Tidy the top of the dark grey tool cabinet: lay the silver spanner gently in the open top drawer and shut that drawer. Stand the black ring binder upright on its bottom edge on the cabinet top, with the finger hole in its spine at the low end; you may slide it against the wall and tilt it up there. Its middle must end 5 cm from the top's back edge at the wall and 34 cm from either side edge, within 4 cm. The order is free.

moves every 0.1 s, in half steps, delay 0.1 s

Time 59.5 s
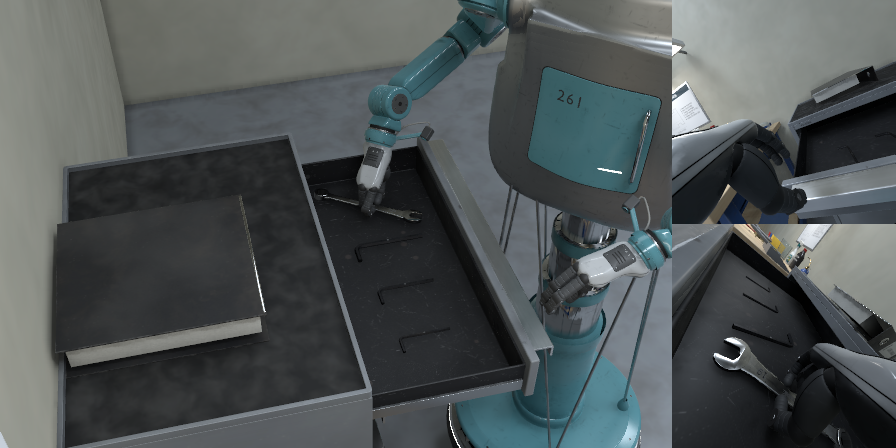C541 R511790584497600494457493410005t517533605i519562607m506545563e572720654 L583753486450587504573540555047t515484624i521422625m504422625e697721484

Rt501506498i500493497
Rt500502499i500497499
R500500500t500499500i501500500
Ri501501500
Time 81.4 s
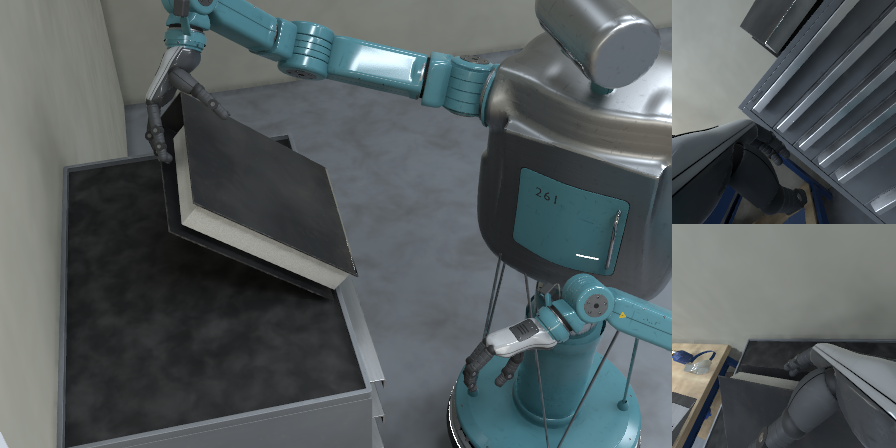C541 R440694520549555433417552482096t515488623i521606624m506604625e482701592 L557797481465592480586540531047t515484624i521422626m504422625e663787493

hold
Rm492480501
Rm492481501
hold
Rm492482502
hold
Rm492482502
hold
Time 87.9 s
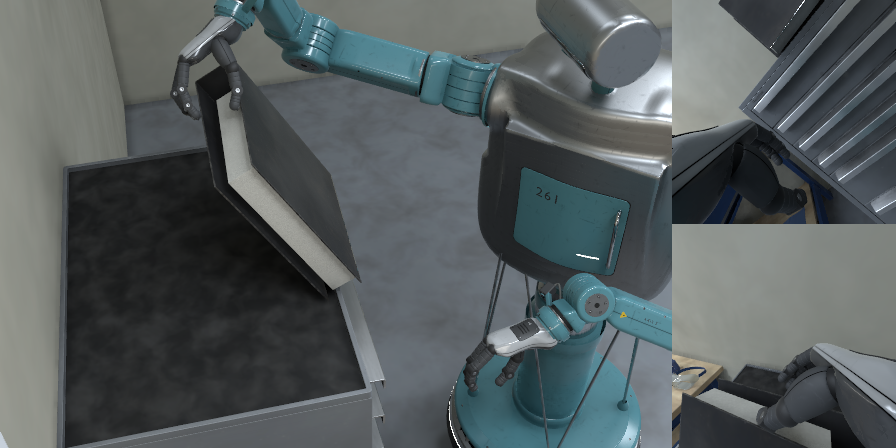C541 R449684524520572434403508479053t524512625i521581626m504579625e483704604 L557797481465591480586540531047t515484624i521422626m504422625e663787493

R497530490505498498500t473485492
R496526494504498499500t472501496
R492522497502498501500t472509499e504500512
R492520499500498500500t476515501e503500514
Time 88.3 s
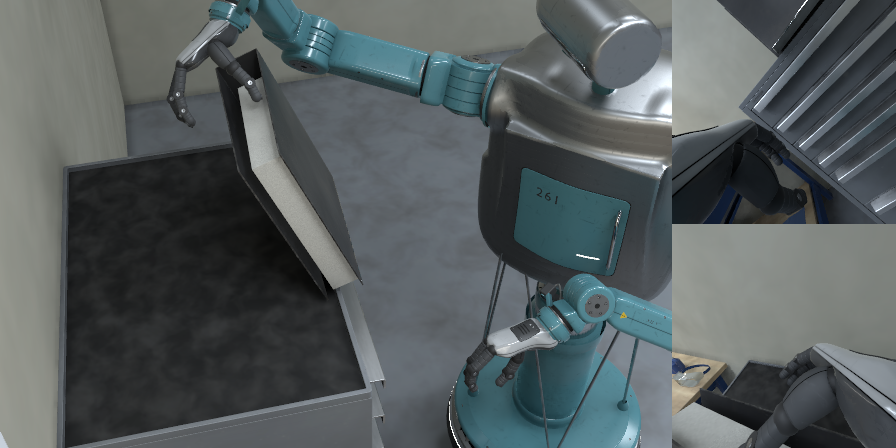C541 R449685523526570434404515479091t526480619i521586626m504586626e483704602 L557797480465592480586540531047t515484624i521422626m504422625e663787493

R492520499500498500500t479517500e499510508
R494522500501498503500t481515499
R494522498501500503500t483510499
R494520498500500500500t484504499
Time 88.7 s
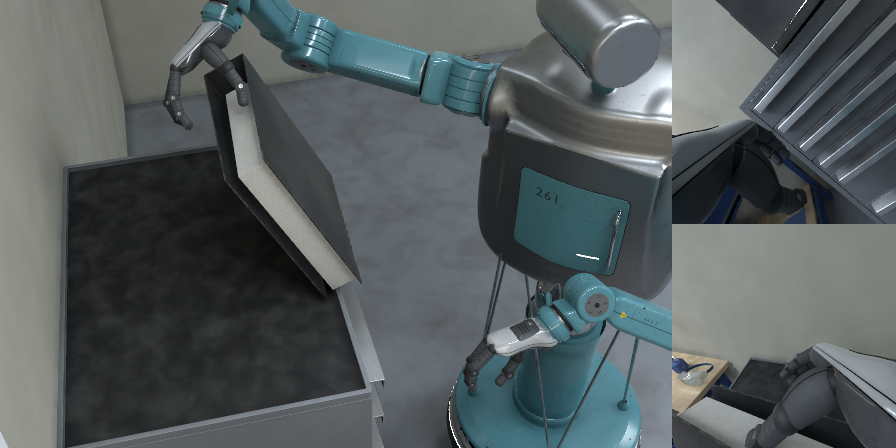C541 R447686523530568433405521478073t523498622i521586626m504586626e483703602 L557797480465591480586540531047t515484624i521422626m504422625e663787493

R495520496501498498500t486500499
R497518497501498498500t488497499
R497516497501500498500
R499516497502500494500t488494499
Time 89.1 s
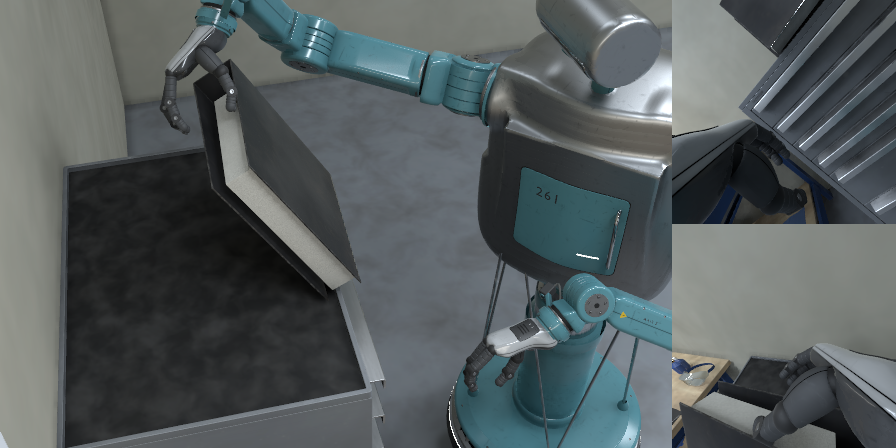C541 R446687523533565432406525479063t523507622i521586626m504586626e483703602 L557797481465592480586540531047t515484624i521422626m504422625e663787493

R503516499501498492500t488495499
R504516499502498488500t489494500
R503516499504500484500t489495500
R503516497503500480500t487495500
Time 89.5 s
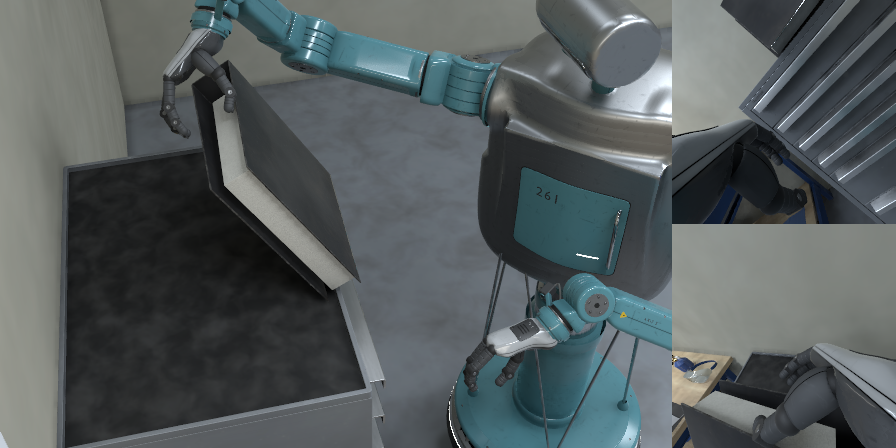C541 R446689523538562431408533479063t523507621i521586626m504586626e482703601 L557797481465592480586540531047t515484624i521422626m504422625e663787493

R505518498504500476500t488496500
R507518498504502472500t489496500
R507518498505502470500t488498500
R506518500504502472500
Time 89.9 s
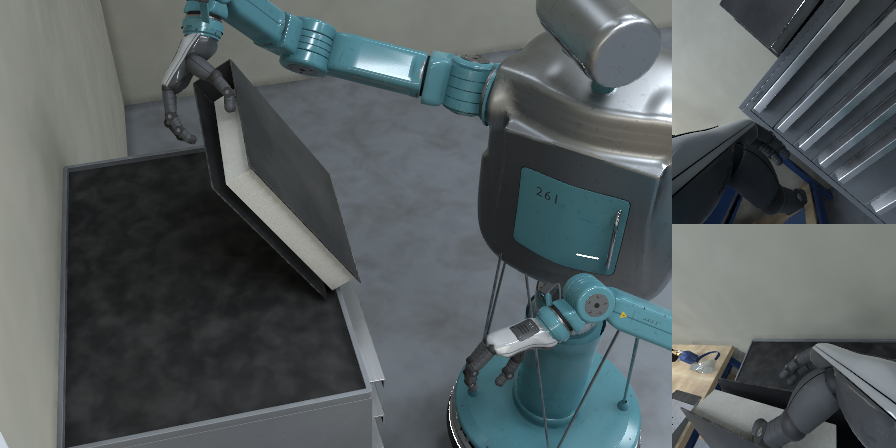C541 R446690523549554431416551481066t521504622i521586626m504586626e482702598 L557797481465592480586540531047t515484624i521422626m504422625e663787493

R504514499504500478500t489501500
R504510499503500486500
Rt489503500
Rt490504500
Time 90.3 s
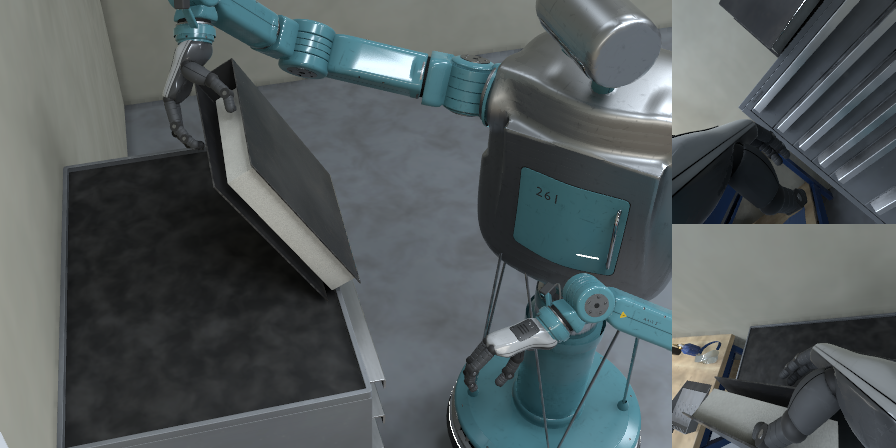C541 R447692523557545431427566483068t519503622i521586626m504586626e482702595 L557797480465592480586540531047t515484624i521422626m504422625e663787493

hold
R503506499t489502500i500502500m500502500
R504504499503498499500t489496500i500508500m500507500
R507502498502498494500t489492500i500511500m500511500
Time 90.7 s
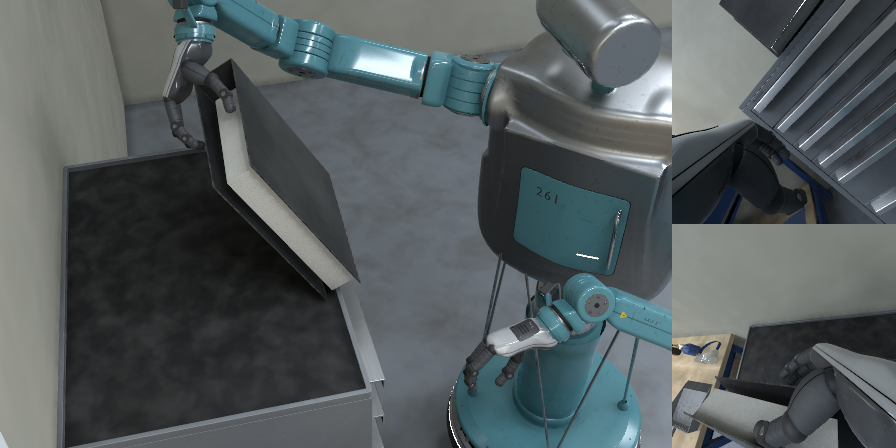C541 R447692523557545431427567483068t519504623i521587626m504587626e482702595 L557797481465592480586540531047t515484624i521422626m504422625e663787493

R509496499503500491500t489492500
R510492502502500488500
R510490502502500490500t494498500
R510490502500500494500t499499500
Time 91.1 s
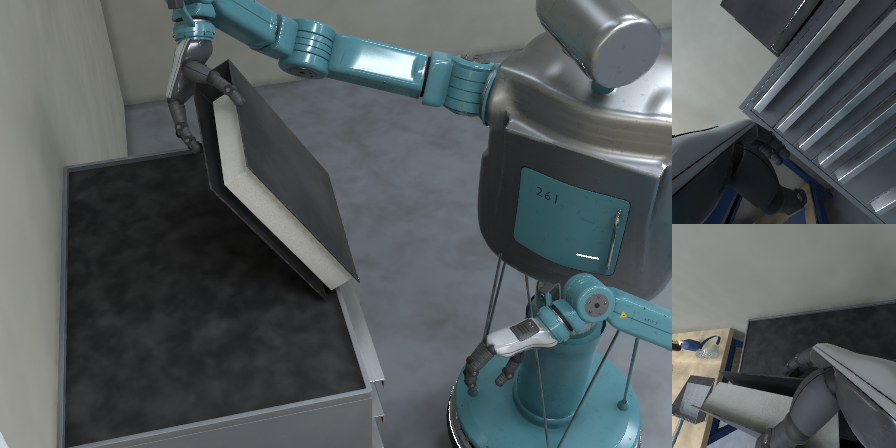C541 R449691523560541432433573485087t509496623i521597626m504599625e482700593 L557797480465592480586540531047t515484624i521422626m504422625e663787493

R515488501t505500501m500497500
R516490502499500502500t507501501
R516492504498500506500m500496500
R516494504497500509500
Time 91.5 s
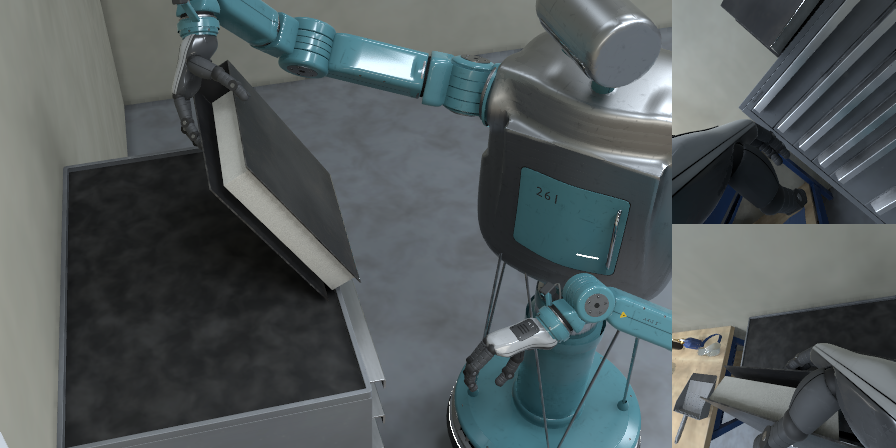C541 R452689524560541431434573485089t513495624i521598626m504601625e482700593 L557797480465592480586540531047t515484624i521422626m504422625e663787493

R516496504497500514500m501495500
R518500504498500518500
R518502504494500523500m501495500
R518504504492498527500m500495500
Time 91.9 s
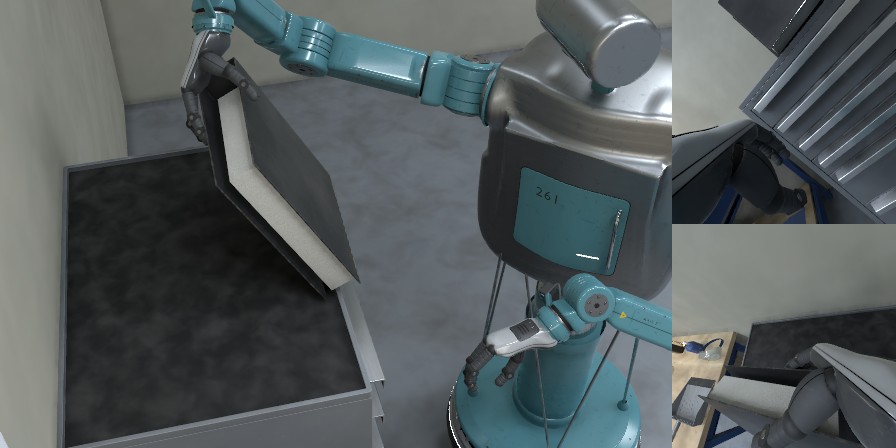C541 R455689524555546430425564484087t515496624i521598626m505599625e482703598 L557797480465592480586540531047t515484624i521422626m504422625e663787493

R519506505493498531500
R520508503492500533500m499496501
R519508505494500530500
R516506504495500526500
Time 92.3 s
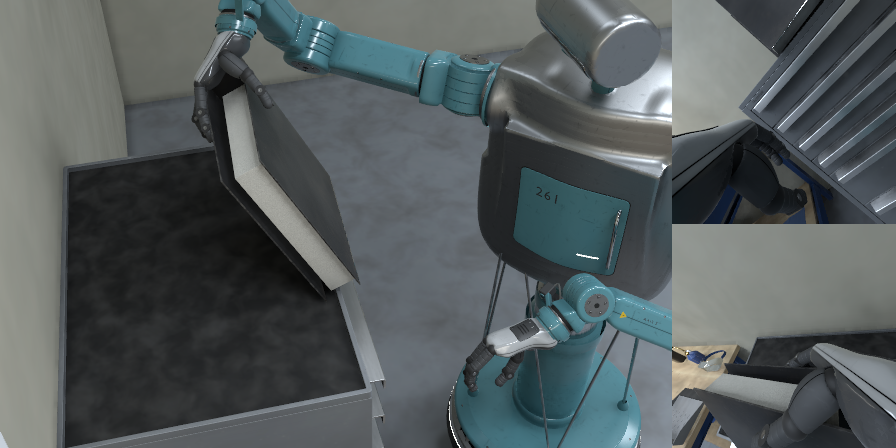C541 R458690525543554428412544480086t515496624i521598625m504596625e483707608 L557797480465592480586540531047t515484624i521422626m504422625e663787493

R510506502496500516500
R506502502498500506500
Rm500501500
hold
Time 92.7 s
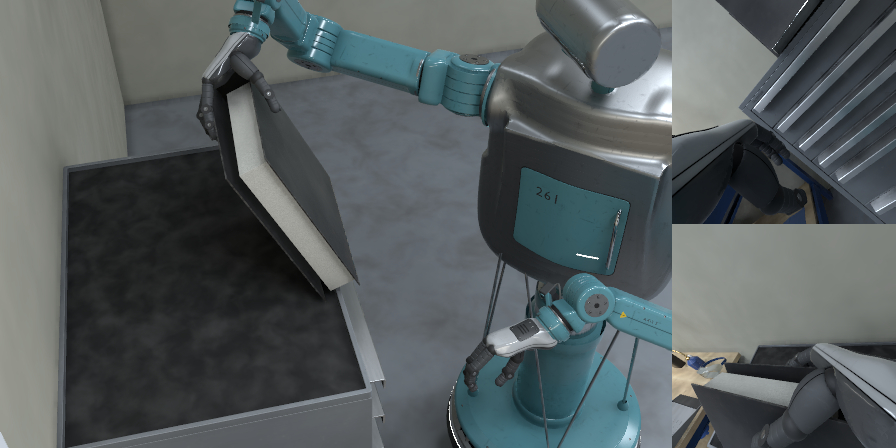C541 R460691525537556426408534479086t515496624i521599625m504595626e485709613 L557797480465592480586540531047t515484624i521422626m504422625e663787493

R500502500t500501500m500499500
Rt500505500i500499500m500500499
Rt500505500
Rt500505500m500501500
Rt500505500i499500500
Rt500505500
Rt500505500
Rt500505500
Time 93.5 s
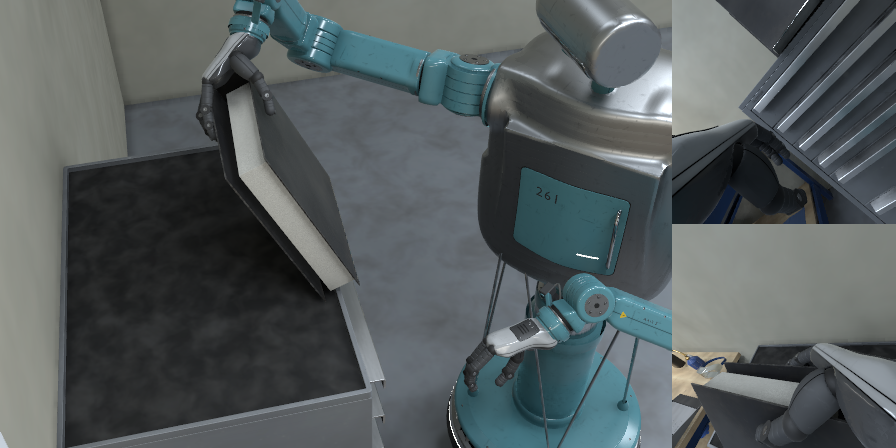C541 R460691525538556426408534479077t515505624i521600625m504596625e485709613 L557797480465592480586540531047t515484624i521422626m504422625e663787493

Rt500505500
Rt500504500
Rt500504500
Rt500499500i500498501
Rt501512499i500489502m500495500
Rt501525497i499480502m500491500
Rt502534493i499476501m500489499
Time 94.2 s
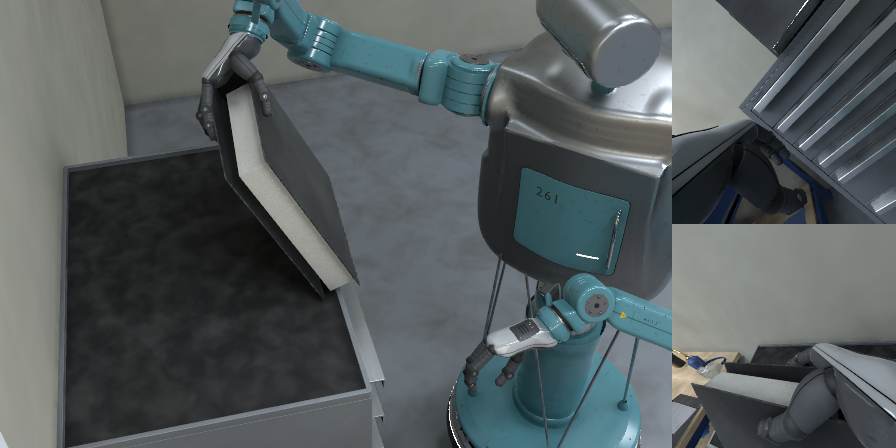C541 R460691525538556426408534479070t515510624i522597626m504594625e485709613 L557797481465592480586540531047t515484624i521422626m504422625e663787493

R508498501499500504500i499480501
R520494503498500510500t502535492i499480500m500490499
R526484505495502519500
R524474504494502528500
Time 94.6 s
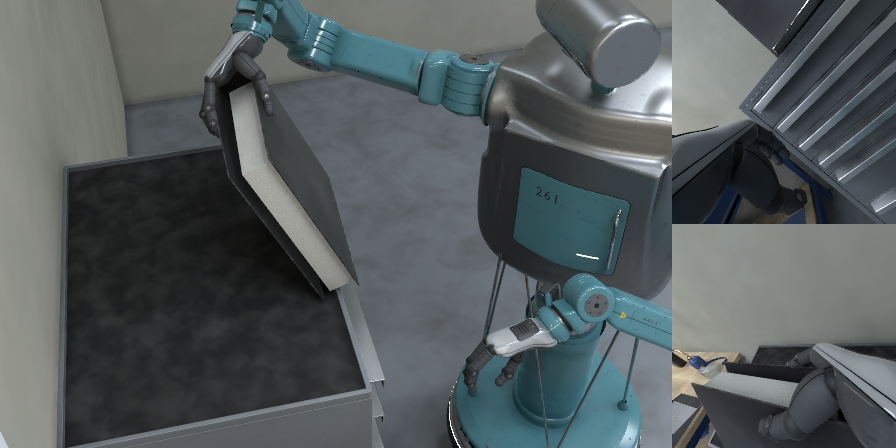C541 R462690526536557426407530478066t516511625i521593626m504592625e486710615 L557797481465592480586540531047t515484624i521422626m504422625e663787493

R510468502493502531500
R488466498491500531500
R466470494492500527500
R448478490495500519500t511534493m501488500
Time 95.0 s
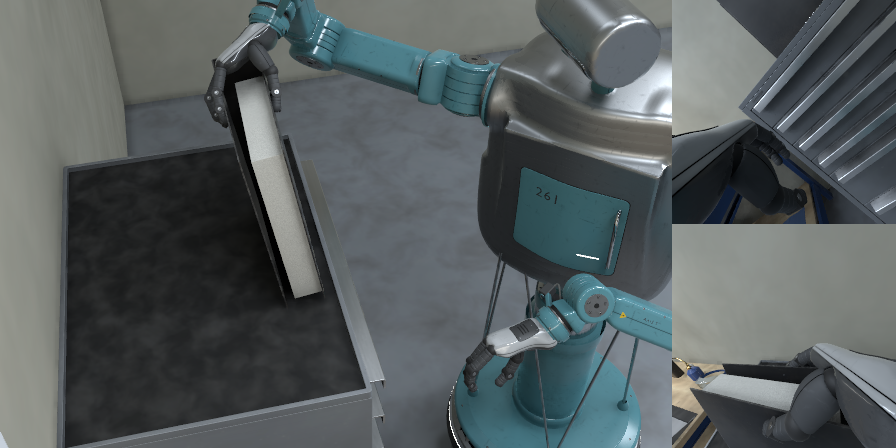C541 R463686526524560424403511478066t509512624i521593625m504593625e486710616 L557797480465592480586540531047t515484624i521422626m504422625e663787493

R436480488496500516500
R430484488495500515500
R436490488495500513500
R448494490498502512500
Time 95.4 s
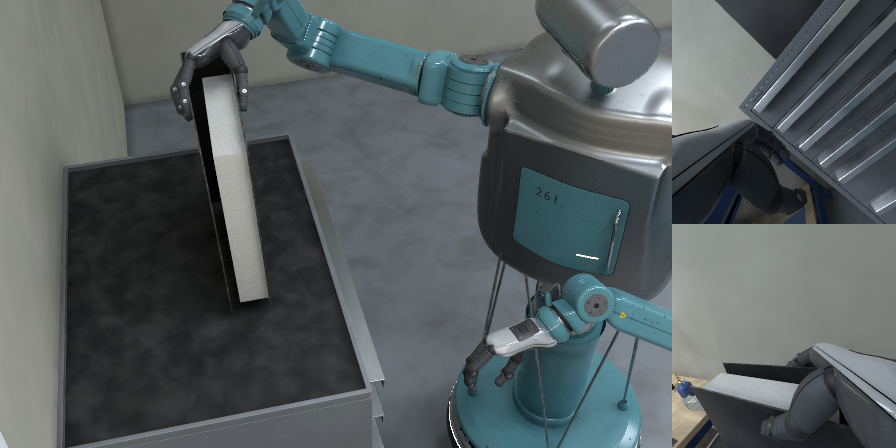C541 R449683523516560422403497477066t512511624i520593625m504592625e485709612 L557797480465592480586540531047t515484624i521422626m504422625e663787493

R470492494t509535492m500489499
R489492500499500504500
hold
hold
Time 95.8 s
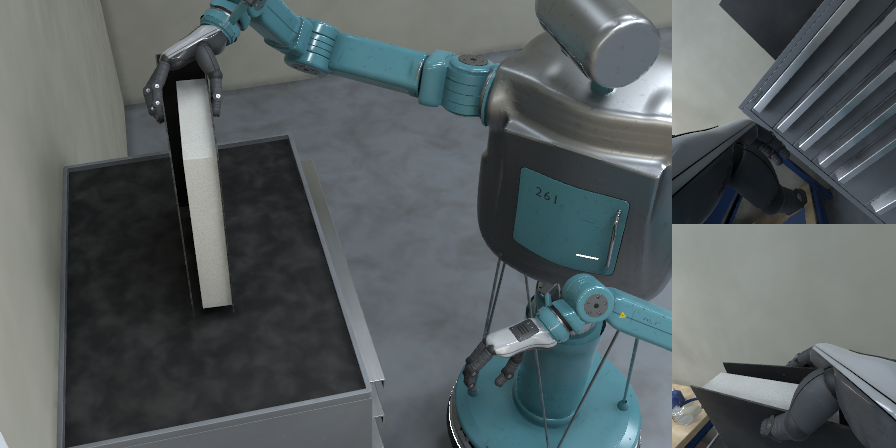C541 R441683521513560421403492478066t513511625i520593625m504592625e484709609 L557797480465592480586540531047t515484624i521422626m504422625e663787493

R504494501
hold
R504494501
R506492502
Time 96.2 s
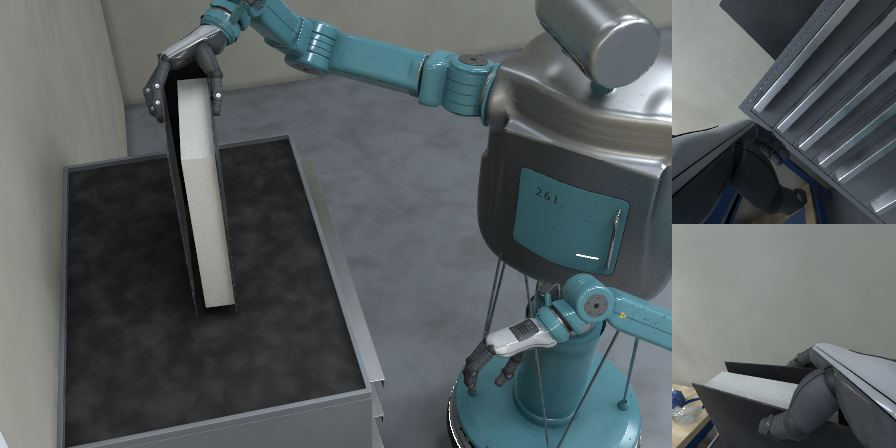C541 R441683521513560421403491478066t515511625i520593625m503592625e484709610 L557797480465592480586540531047t515484624i521422626m504422625e663787493

R506492502
hold
hold
hold
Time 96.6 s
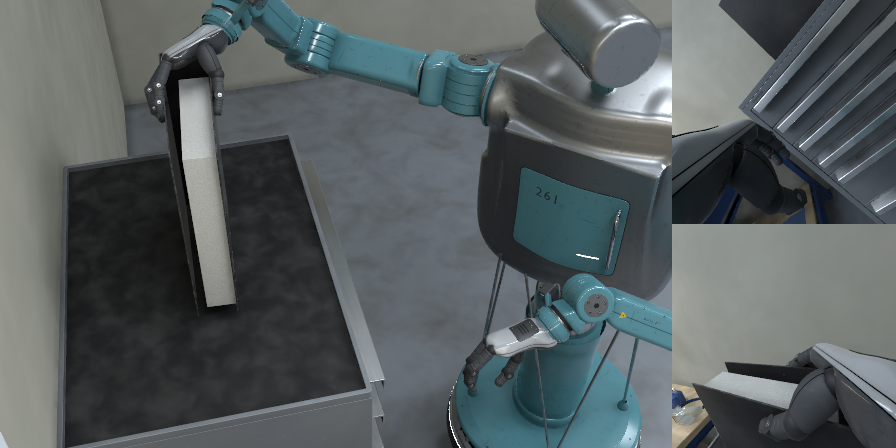C541 R441683521513560421403491478066t515511625i520593625m503592625e484709610 L557797480465592480586540531047t515484624i521422626m504422625e663787493

R482494498
R458496491
R435496485
R423496483
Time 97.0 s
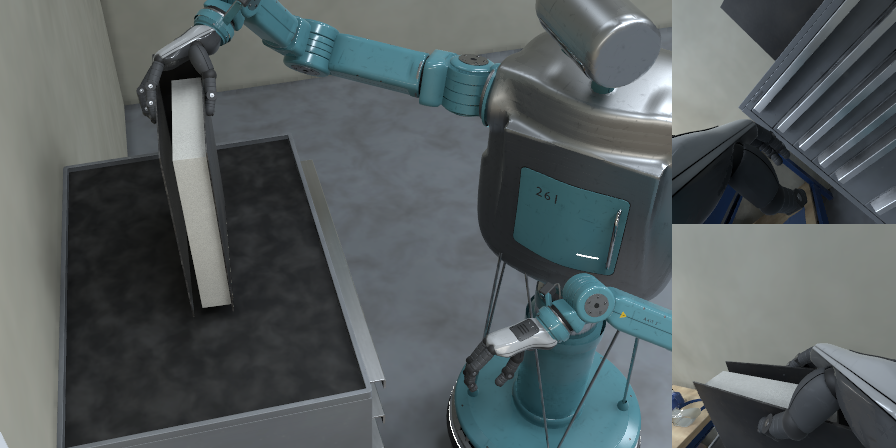C541 R437683520513560421403492478066t516511625i520593625m503591625e483708607 L557797480465592480586540531047t515484624i521422626m504422625e663787493

R419496483
R421496484
R429496485
R442498485t505535492i500482501
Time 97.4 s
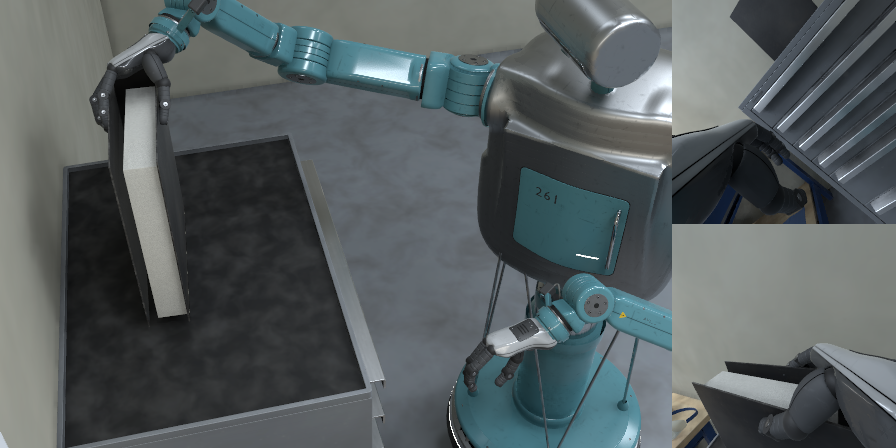C541 R417684515514560421403492477066t515511625i520593625m503592625e481703589 L557797480465592480586540531047t515484624i521422626m504422625e663787493

R461504490
R481506495
R490508498
R494508500
